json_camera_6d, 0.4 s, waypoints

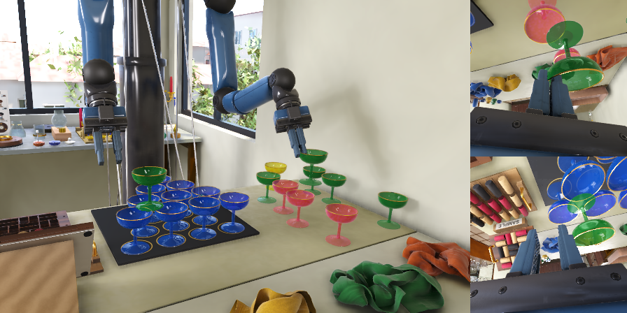R -290 4 860, 22 94 -27, 90 -8 43, 28. L 175 -13 996, 17 92 -35, 98 -17 5, 7. Base. Camera 1070, 4 -97 -24
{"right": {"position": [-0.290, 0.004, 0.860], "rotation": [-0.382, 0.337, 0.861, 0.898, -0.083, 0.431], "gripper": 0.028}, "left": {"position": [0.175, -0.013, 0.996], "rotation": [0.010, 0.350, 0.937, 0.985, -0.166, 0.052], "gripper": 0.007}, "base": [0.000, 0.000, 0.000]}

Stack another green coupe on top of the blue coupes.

{"right": {"position": [-0.294, 0.009, 0.864], "rotation": [-0.392, 0.333, 0.857, 0.898, -0.065, 0.436], "gripper": 0.029}, "left": {"position": [0.034, -0.018, 0.951], "rotation": [0.234, 0.371, 0.899, 0.972, -0.097, -0.213], "gripper": 0.000}, "base": [0.000, 0.000, 0.000]}
